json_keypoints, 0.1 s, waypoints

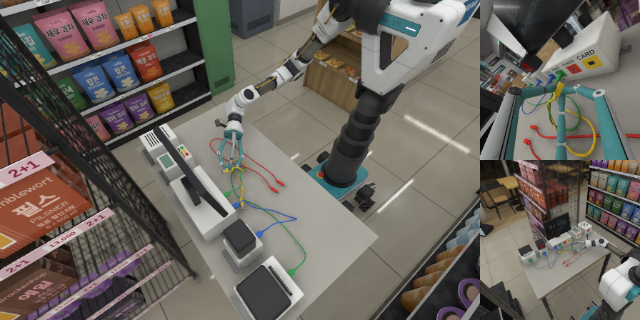R 613 -131 63, 63 74 -23, 4 -32 -95, 6, tips 0 -13 198, 5 6 197, -4 6 197. Base. Camera 831 341 801, -30 -52 -80, -82 56 -6
{"arm": {"points": [537.5, -220.5, 89.9, 612.4, -127.0, 75.0, 613.5, -135.4, 50.5], "thumb": [0.0, -13.2, 198.3], "index": [4.7, 5.9, 197.2], "middle": [-3.7, 6.4, 196.6]}, "base": [0.0, 0.0, 0.000]}

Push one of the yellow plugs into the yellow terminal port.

{"arm": {"points": [550.6, -256.6, 61.3, 635.7, -171.0, 65.9, 633.2, -171.6, 37.5], "thumb": [0.0, 5.5, 191.9], "index": [-12.1, -6.8, 188.9], "middle": [12.0, -6.8, 188.4]}, "base": [0.0, 0.2, 0.000]}
